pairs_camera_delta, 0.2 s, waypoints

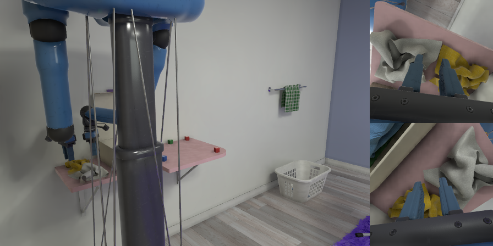R -493 161 1446, 12 97 21, 8 21 -98, 28. L -598 178 1360, 6 96 26, -76 -12 64, 30. Base. Camera 556, -1 -98 -21

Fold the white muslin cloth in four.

R: position x=-3 y=+22 z=+9 rotation rx=+0.1 ry=-0.9 rz=+0.5 | L: position x=+0 y=+23 z=+8 rotation rx=-0.4 ry=-0.1 rz=+0.4 | base forward=+0 left=+0 turn_left=+0.0
